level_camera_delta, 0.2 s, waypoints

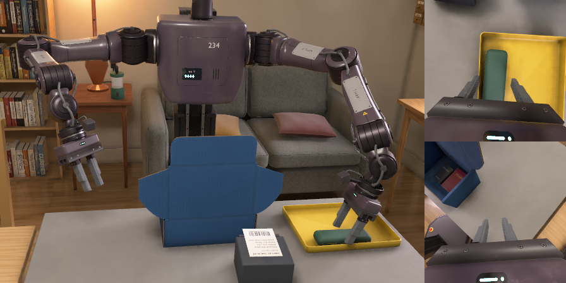R -283 567 1057, 39 88 -27, -57 0 -82, 30. L 381 676 1051, -34 94 -5, -13 0 99, 72. Base. Camera 1493, 2 38 92, 100 -4 0

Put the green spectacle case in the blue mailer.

R500500500 L500501500500500500472 B500500500
